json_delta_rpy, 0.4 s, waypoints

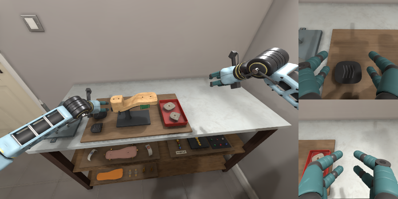R 578 -381 250, 72 0 -69, 0 -100 0, 21, tips 19 -19 131, 19 19 131, -19 19 131, -19 -19 131. L 641 228 82, 73 -1 -69, -1 -100 0, 82, tips 19 49 131, 19 -49 131, -19 -49 131, -19 50 131. Base. Camera 138 -10 534, 76 -8 -64, -11 -99 0

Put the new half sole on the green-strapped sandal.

{"right": {"position": {"x": 0.0, "y": 0.2, "z": 0.0}, "thumb": {"thumb_x": 0.0, "thumb_y": -0.2, "thumb_z": 0.1}, "index": {"index_x": 0.0, "index_y": 0.6, "index_z": 0.1}, "middle": {"middle_x": 0.0, "middle_y": 0.5, "middle_z": 0.2}, "ring": {"ring_x": 0.0, "ring_y": -0.4, "ring_z": 0.1}}, "left": {"position": {"x": -0.7, "y": -1.0, "z": -35.1}, "rotation": {"roll": 0.5, "pitch": -0.5, "yaw": 0.0}, "thumb": {"thumb_x": 0.0, "thumb_y": 0.2, "thumb_z": 0.0}, "index": {"index_x": 0.0, "index_y": -0.3, "index_z": 0.0}, "middle": {"middle_x": 0.0, "middle_y": -0.3, "middle_z": 0.0}, "ring": {"ring_x": 0.0, "ring_y": 0.4, "ring_z": 0.0}}, "base": {"forward": -0.2, "left": 0.1, "turn_left": 0.0}}
